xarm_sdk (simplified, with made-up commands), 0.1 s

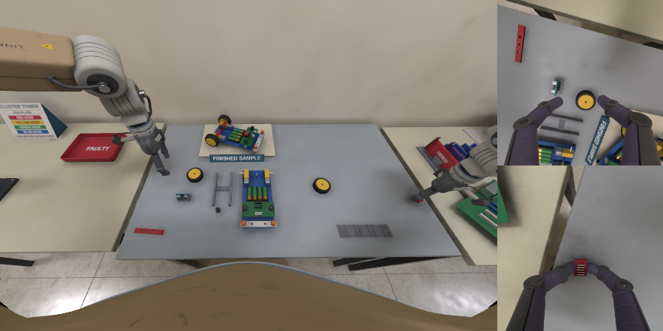R 349 -612 820, 0 0 -100, -32 95 0, 12, tips 0 -14 145, 0 15 146. L 420 267 936, 0 1 -100, 96 28 0, 53, tips 0 35 146, 0 -35 147. Base. Head 0 54. Camera 93 -2 1380, 58 0 -81, 0 -100 0
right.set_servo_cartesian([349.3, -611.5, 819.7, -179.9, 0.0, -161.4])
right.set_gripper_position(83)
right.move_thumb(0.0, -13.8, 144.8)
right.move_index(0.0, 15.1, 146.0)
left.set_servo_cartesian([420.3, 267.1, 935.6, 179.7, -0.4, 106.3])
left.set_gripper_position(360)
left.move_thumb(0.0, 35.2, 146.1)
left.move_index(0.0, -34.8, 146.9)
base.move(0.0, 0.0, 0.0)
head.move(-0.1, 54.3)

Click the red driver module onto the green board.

right.set_servo_cartesian([348.4, -597.7, 837.5, -179.9, 0.0, -161.2])
right.set_gripper_position(0)
right.move_thumb(0.0, 14.7, 128.3)
right.move_index(0.0, -27.9, 116.9)
left.set_servo_cartesian([420.1, 267.2, 935.7, 179.7, -0.4, 106.3])
left.move_thumb(0.0, 35.3, 146.1)
left.move_index(0.0, -34.9, 146.9)
base.move(0.1, 0.0, 0.0)
head.move(0.0, 54.3)
